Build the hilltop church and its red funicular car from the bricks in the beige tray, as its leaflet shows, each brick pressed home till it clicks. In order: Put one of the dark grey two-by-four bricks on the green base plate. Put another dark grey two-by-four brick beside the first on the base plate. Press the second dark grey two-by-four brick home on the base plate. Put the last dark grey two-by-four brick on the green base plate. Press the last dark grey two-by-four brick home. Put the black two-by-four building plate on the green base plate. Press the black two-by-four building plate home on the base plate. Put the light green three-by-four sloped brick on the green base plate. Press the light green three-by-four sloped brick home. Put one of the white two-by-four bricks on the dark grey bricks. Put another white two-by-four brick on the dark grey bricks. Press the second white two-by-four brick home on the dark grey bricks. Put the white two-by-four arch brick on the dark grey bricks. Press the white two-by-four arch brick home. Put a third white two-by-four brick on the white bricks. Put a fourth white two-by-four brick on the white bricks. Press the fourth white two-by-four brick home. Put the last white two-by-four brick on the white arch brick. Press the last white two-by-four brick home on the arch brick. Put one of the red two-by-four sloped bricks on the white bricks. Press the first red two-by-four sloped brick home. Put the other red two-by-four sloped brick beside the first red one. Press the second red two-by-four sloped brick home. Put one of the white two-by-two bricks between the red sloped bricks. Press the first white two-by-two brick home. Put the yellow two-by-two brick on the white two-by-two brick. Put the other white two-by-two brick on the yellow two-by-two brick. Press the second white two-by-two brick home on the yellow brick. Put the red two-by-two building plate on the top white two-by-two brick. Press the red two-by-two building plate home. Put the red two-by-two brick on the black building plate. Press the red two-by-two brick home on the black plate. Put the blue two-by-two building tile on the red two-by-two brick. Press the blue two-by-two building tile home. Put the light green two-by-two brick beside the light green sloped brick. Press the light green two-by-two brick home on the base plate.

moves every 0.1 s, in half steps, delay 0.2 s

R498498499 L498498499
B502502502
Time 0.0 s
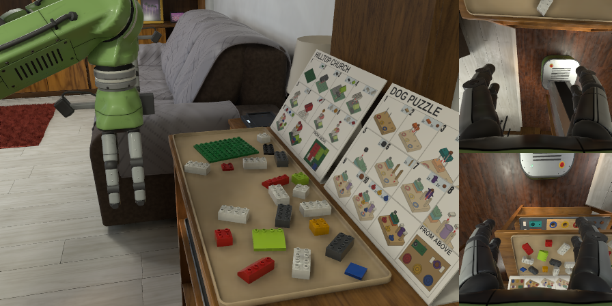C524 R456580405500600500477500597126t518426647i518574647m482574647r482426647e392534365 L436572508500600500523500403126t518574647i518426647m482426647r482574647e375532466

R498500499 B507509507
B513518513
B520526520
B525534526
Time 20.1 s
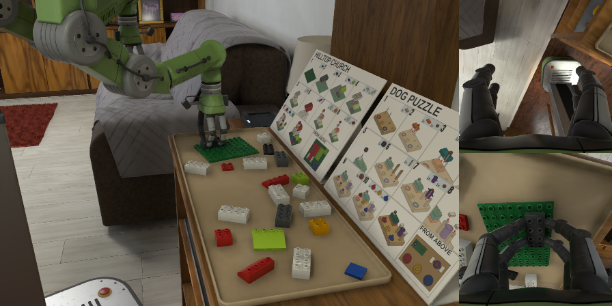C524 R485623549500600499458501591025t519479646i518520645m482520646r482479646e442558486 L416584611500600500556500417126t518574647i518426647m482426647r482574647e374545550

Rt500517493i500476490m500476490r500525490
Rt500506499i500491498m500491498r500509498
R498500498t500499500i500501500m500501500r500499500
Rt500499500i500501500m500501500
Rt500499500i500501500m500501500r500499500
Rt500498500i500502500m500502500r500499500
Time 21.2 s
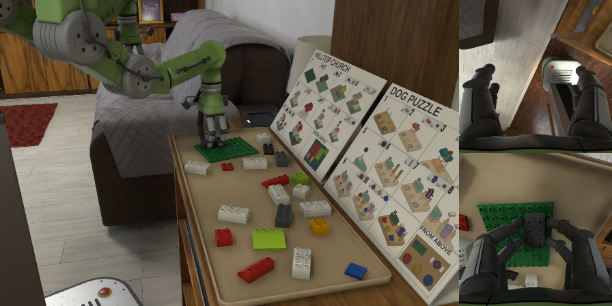C524 R485624549500600499458501591037t519473646i518526646m482526646r482474646e442558486 L416584611500600500556500417126t518574647i518426647m482426647r482574647e374545550

Rt500499500m500501500r500499500
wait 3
R500486496t500494500i500506500m500506500r500494500
R502470492t500489500i500512500m500512500r500488500
R510458472500504500500t500485500i500516500m500516500r500484500
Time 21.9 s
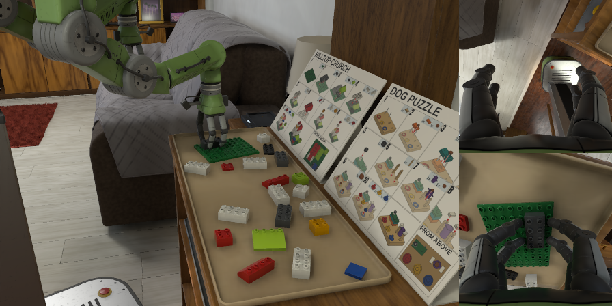C524 R485623549500600499458501591041t519471646i518528646m482528646r482472646e442558486 L416584611500600500556500417126t518574647i518426647m482426647r482574647e374545550

R519454448500510500500t500488500i500513500m500513500r500487500
R531468418500516500500
R541486392500520500500
R547496380498522500500
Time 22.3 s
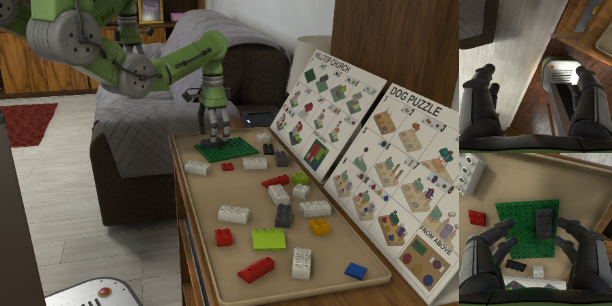C524 R488614541500600500463500593073t519455647i518544646m482544646r482456647e440557479 L416584611500600500556500417126t518574647i518426647m482426647r482574647e374545550

R549500375498524500500
R549500375498524500500
R549502375498524500500
R549500375498524500500
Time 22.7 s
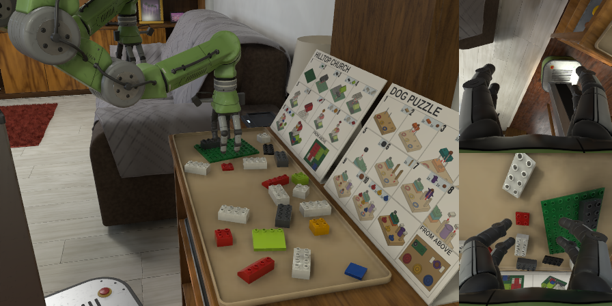C524 R498613515500600500479499598076t519454646i518546646m482546646r482454647e436558468 L416584610500600500556500417126t518574647i518426647m482426647r482574647e374545550

R549500373498522500500
R549500375498522498500
R547502376498524498500
R547500374498524500500
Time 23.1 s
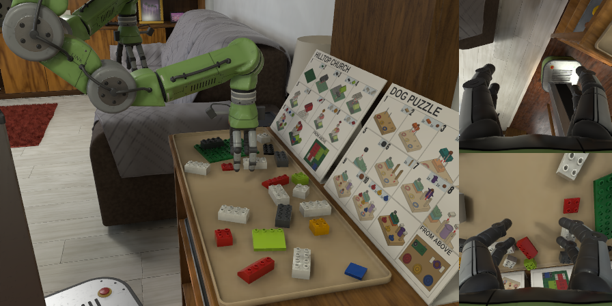C524 R510613485500600501499499600076t519454646i518546646m482546646r482454647e437558463 L416584610500600500556500417126t518574647i518426647m482426647r482574647e374545550

R547502378498522500500
R543512392498520498500
R535524410496518498500
R523528440496512500500
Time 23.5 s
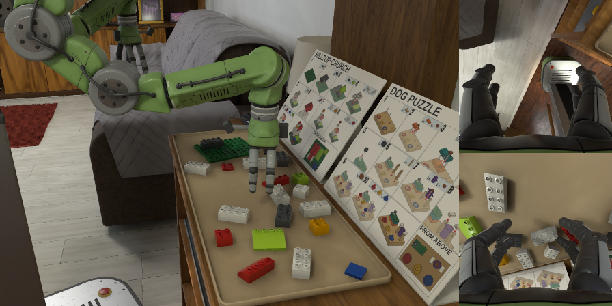C524 R519614462500600502514499599076t519454646i518546646m482546646r482454647e444558459 L416584610500600500556500417126t518574647i518426647m482426647r482574647e374545550

R512526468498506500500
R502516488
R498504496
hold
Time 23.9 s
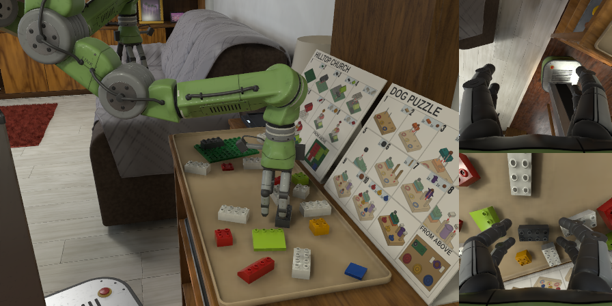C524 R524620451499600501521500598076t519454646i518546646m482546646r482454647e447559457 L416584610500600500556500417126t518574647i518426647m482426647r482574647e374545550

Re496482502
Re498482500 Le500502500
hold
hold
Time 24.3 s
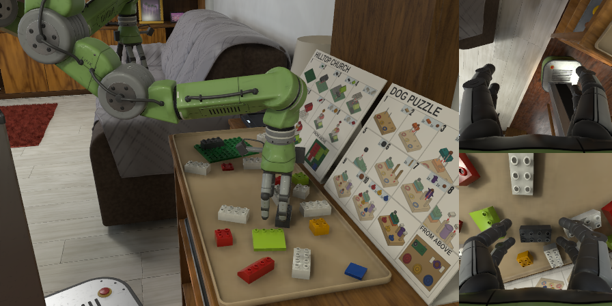C524 R524620451500600500521500598076t519454646i518546646m482546646r482454647e447557457 L416584610500600500556500417126t518574647i518426647m482426647r482574647e374545550

hold
hold
R498506500
R498516498
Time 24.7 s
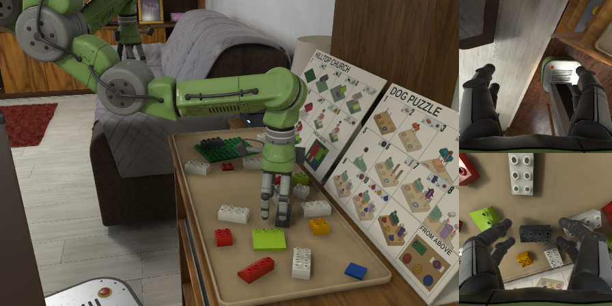C524 R524620451500600500521500598076t519454646i518546646m482546646r482454647e447557457 L416584610500600500556500417126t518574647i518426647m482426647r482574647e374545550

R498518498
R498514500500500498500
R500508500
R498504500
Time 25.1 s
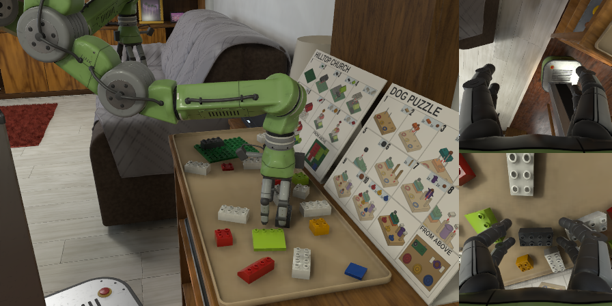C524 R524624451500600500521500598076t519454646i518546646m482546646r482454647e447558457 L416584610500600500556500417126t518574647i518426647m482426647r482574647e374545550

hold
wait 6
Rm500490500r500510500
hold
hold
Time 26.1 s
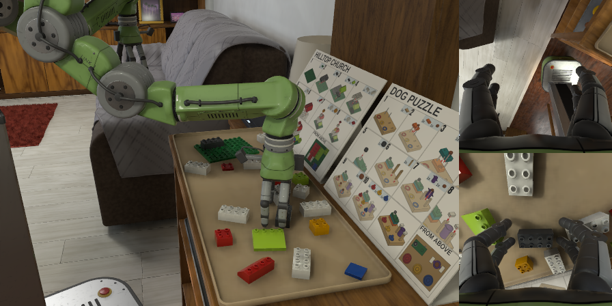C524 R524625451500600500521500598076t519454646i518546646m482544646r482456647e447558457 L416584610500600500556500417126t518574647i518426647m482426647r482574647e374545550

hold
Rm500495500r500505500
Rm500493500r500508500
Rm500491500r500510499
Rm500490500r500512499
Rm500488499r500513498
Rm500487499r500514498
R498500500
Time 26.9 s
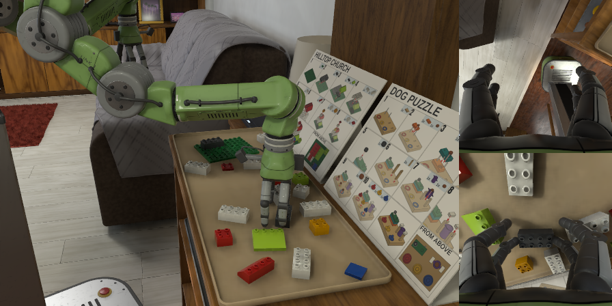C524 R524624451500600500521500598076t519454646i518546646m482537647r482463647e447558457 L416584610500600500556500417126t518574647i518426647m482426647r482574647e374545550

hold
R498498500
R496486502
R494472506500496500500
R488456526500480500500
R479450552500460500500
R467464580500440500500
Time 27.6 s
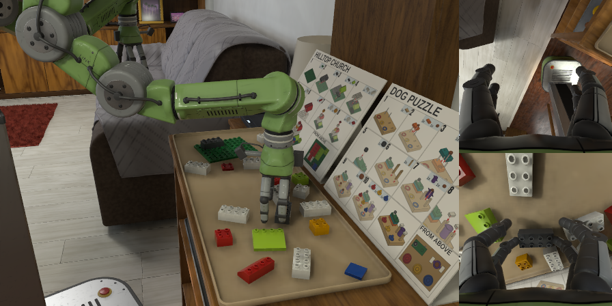C524 R522619453501600500515500599076t519454646i518546646m482538648r482463647e445557458 L416584610500600500556500417126t518574647i518426647m482426647r482574647e374545550

R459482604500424502500
R457494614500416502500
R455498616500412500500
R453500614502412500500
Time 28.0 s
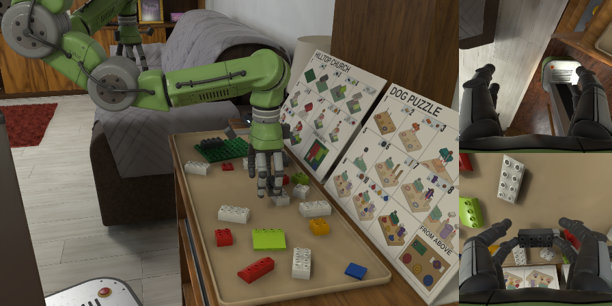C524 R516614471500600500469501595076t519454646i518546646m482538648r482463647e439555462 L416584610500600500556500417126t518574647i518426647m482426647r482574647e374545550

R453500614502414502500
R453500614502414502500
R455498616502414502500
R455498616502412500500
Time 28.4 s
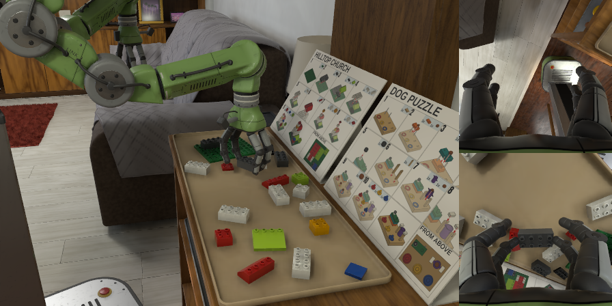C524 R506614497500600499417501556076t519454646i518546646m482538648r482463647e436555466 L416584610500600500556500417126t518574647i518426647m482426647r482574647e374545550

R455502614502412500500
R457512610502418502500
R461522600502426502500
R471528574504444500500
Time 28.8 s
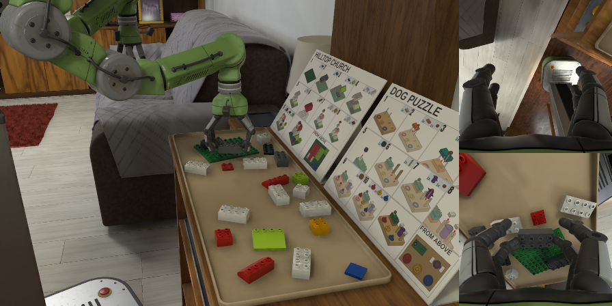C524 R495615525500600499401500486076t519454646i518546646m482538648r482463647e439553473 L416584611500600500556500417126t518574647i518426647m482426647r482574647e374545550

R480526546504464500500
R492516520502484500500
R498504506502496500500
hold
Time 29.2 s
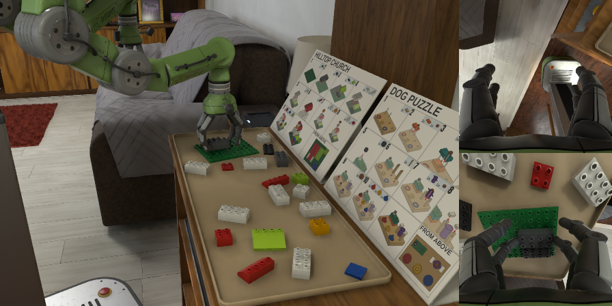C524 R491620536500600499409500458076t519454646i518546646m482538648r482463647e440554479 L416584611500600500556500417126t518574647i518426647m482426647r482574647e374545550

R498500498502500500500
hold
hold
R500500500500500502500
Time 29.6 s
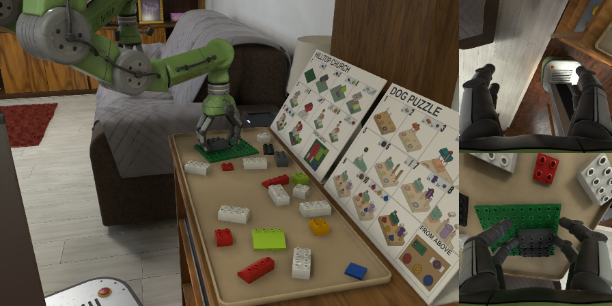C524 R491621537500600500410500457076t519454646i518546646m482538648r482463647e440554479 L416584610500600500556500417126t518574647i518426647m482426647r482574647e374545550

R500502502
R498502504498500502500
R498502502
R498504500
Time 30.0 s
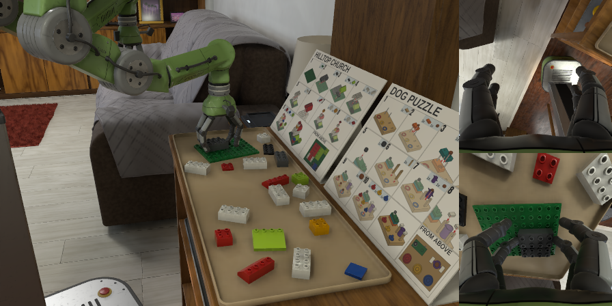C524 R491621537499600500410499457076t519454646i518546646m482538648r482463647e441554480 L416584611500600500556500417126t518574647i518426647m482426647r482574647e374545550

hold
R498502500
R500504498
R500502498
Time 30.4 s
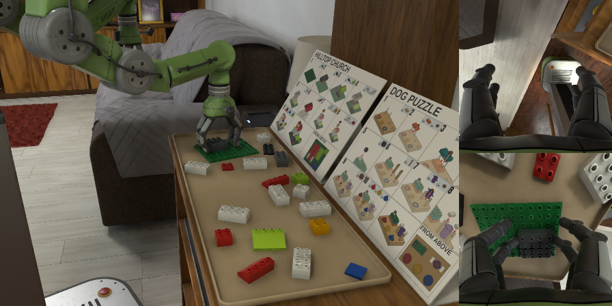C524 R491622538499600499410498457076t519454646i518546646m482538648r482463647e441554480 L416584611500600500556500417126t518574647i518426647m482426647r482574647e374545550

hold
Rm500497498r500502500
Rr500502499
Rm500507499r500491500
Rm500512500r500485500
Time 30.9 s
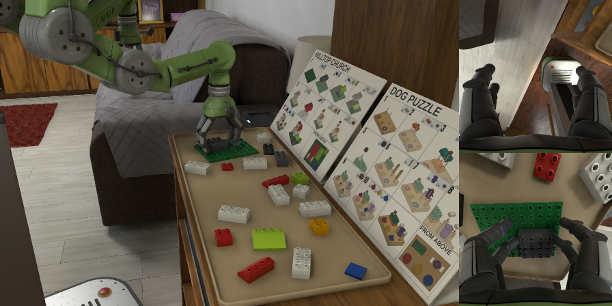C524 R491622538498600499410498457076t519454646i518546646m482539647r482462647e441554480 L416584611500600500556500417126t518574647i518426647m482426647r482574647e374545550

Rm500513500r500485500
Rm500506501r500494500
Rm500499500r500501500
Rr500504500
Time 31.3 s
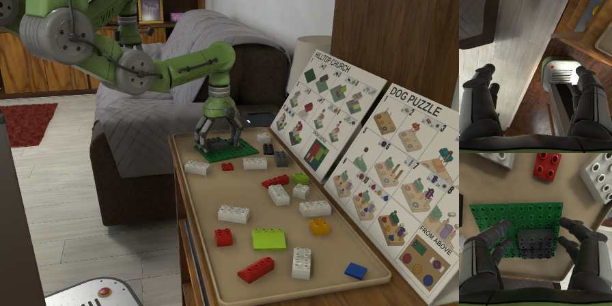C524 R491622538498600499410498457076t519454646i518546646m482551647r482448647e441554480 L416584611500600500556500417126t518574647i518426647m482426647r482574647e374545550

hold
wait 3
R498486496500490500500
R496472492500474502500
R496464488498452502500
